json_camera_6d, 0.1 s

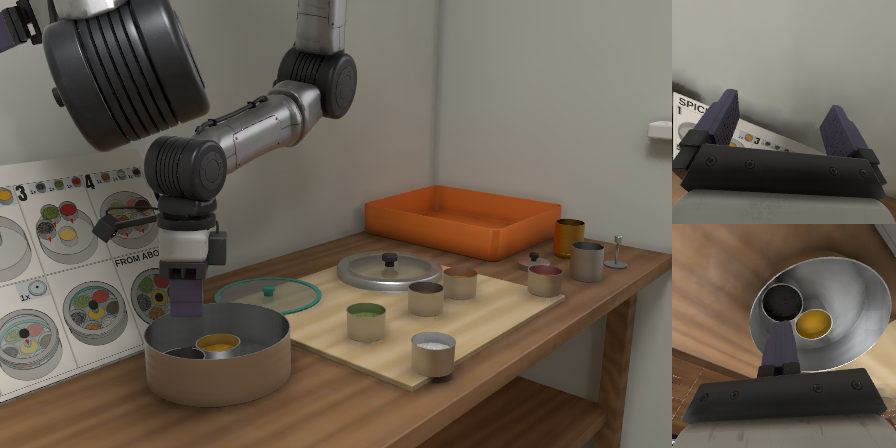R -185 102 874, -4 97 23, -10 -23 97, 0. L -389 -245 899, -84 15 53, 46 -34 82, 94. Base. Camera 429, 0 -97 -25
{"right": {"position": [-0.185, 0.102, 0.874], "rotation": [-0.994, -0.020, -0.106, -0.098, -0.232, 0.968], "gripper": 0.000}, "left": {"position": [-0.389, -0.245, 0.899], "rotation": [-0.300, -0.929, -0.218, 0.459, -0.341, 0.821], "gripper": 0.094}, "base": [0.000, 0.000, 0.000]}

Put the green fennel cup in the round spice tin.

{"right": {"position": [-0.153, 0.080, 0.888], "rotation": [-0.981, -0.156, -0.116, -0.087, -0.184, 0.979], "gripper": 0.000}, "left": {"position": [-0.389, -0.246, 0.900], "rotation": [-0.300, -0.929, -0.218, 0.458, -0.341, 0.821], "gripper": 0.094}, "base": [0.000, 0.000, 0.000]}
